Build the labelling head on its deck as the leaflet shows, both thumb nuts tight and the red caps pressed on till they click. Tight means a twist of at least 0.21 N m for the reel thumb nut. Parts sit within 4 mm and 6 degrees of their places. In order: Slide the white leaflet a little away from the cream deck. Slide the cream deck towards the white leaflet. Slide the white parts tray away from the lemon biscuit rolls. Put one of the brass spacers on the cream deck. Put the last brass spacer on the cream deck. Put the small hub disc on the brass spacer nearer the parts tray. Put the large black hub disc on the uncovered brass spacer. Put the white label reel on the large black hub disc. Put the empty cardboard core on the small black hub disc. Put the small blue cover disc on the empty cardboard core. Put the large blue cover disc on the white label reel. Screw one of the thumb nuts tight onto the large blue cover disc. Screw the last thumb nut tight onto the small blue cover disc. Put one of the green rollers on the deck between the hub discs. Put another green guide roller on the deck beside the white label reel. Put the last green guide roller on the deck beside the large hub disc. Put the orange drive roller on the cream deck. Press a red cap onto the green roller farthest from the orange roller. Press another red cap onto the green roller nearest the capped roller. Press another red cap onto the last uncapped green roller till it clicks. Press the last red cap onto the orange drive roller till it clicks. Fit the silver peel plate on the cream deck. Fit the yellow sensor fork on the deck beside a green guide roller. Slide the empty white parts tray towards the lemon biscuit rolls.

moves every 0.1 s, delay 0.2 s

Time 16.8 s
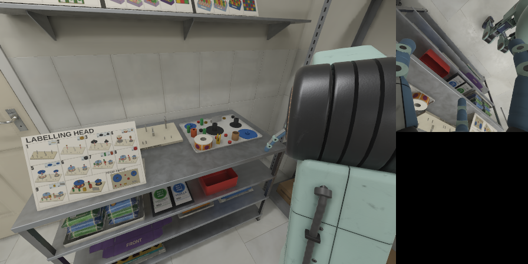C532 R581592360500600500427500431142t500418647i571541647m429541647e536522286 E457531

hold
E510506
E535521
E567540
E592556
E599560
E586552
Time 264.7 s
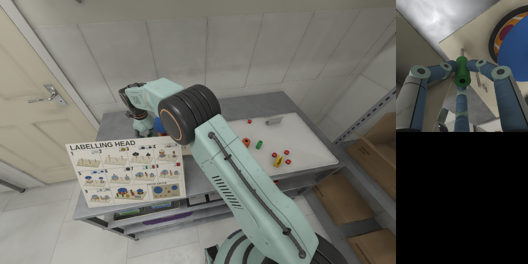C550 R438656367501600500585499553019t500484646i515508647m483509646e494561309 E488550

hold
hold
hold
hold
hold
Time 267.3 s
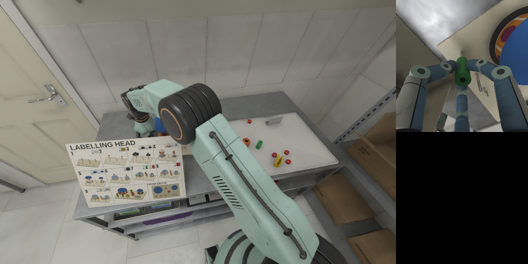C550 R438661367499600502585499553020t500483646i515509647m484510646e494562310 E488550

R499521500i490497496m509496496
R499516500i492498497m507496497
R499509500t500501500i498499499m503499499
Rt500499500i501500500m499500500
Rt500496500i503501500m498502500
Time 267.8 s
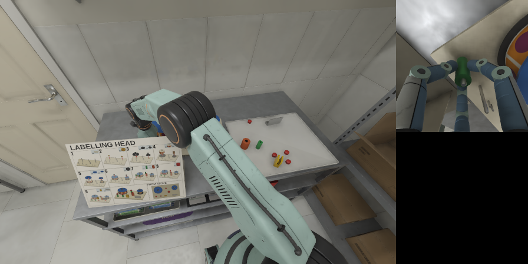C550 R438671367499600502585499553021t500483647i515509647m483510647e492567311 E488550

Rt500494500i505502500m496502500
Rt500494500i506503499m495503499
Rt500496500i504502499
Rm499500500
Rt500499500
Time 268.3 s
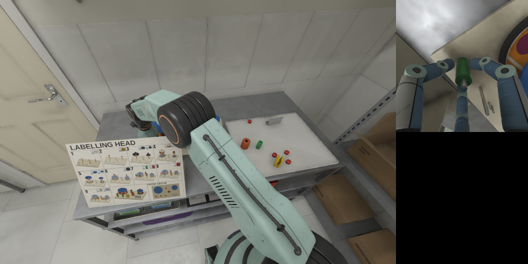C550 R438671367499600502585499553033t500477646i521512647m478513646e492567311 E488550

hold
Rm501499500
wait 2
R500487500
R501472500t500499500
R505460500
R512457500t500499500m499500500
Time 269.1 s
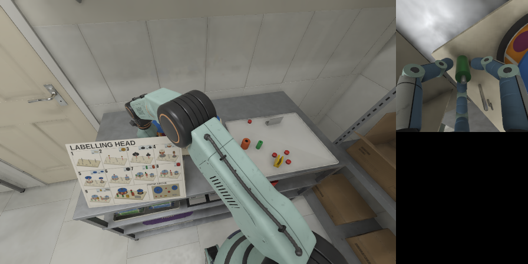C550 R438665367499600502585499553033t500476646i522512646m478512646e494563310 E488550

R531470501
R550488503499501500500
R559500503499502500500
R559504503
R559506503500501499500
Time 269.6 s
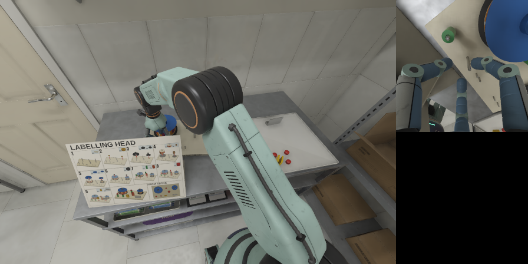C550 R457653368499600502586500552034t500475647i522512646m478512647e506548308 E488550

R559506503500502499500
R559506502
R560506502499501499500
R560506503499501499500
R560506503
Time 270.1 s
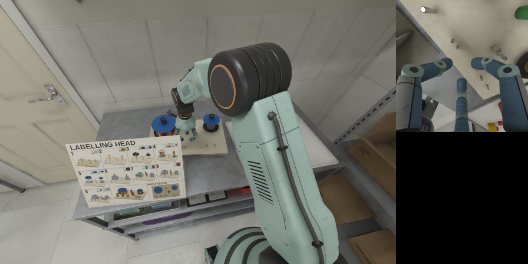C550 R490657370499600502587500550034t500475647i522512646m478512647e522539308 E488550

R559506502500501499500
R559506502500502499500
R560506503
R560506503499501499500
R560506503499501499500
